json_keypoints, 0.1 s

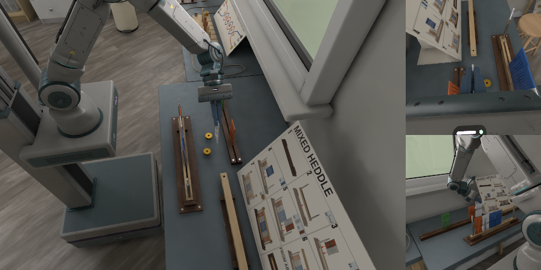R 548 -154 161, -2 -75 -66, -100 3 0, 3. Camera 409 -678 790, 10 60 -79, 98 -18 -1
{"arm": {"points": [550.3, -64.5, 240.4, 559.1, -154.5, 160.7, 536.1, -153.8, 160.6]}}

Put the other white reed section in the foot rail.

{"arm": {"points": [512.7, -111.6, 242.6, 519.2, -200.8, 162.0, 499.2, -200.0, 162.0]}}
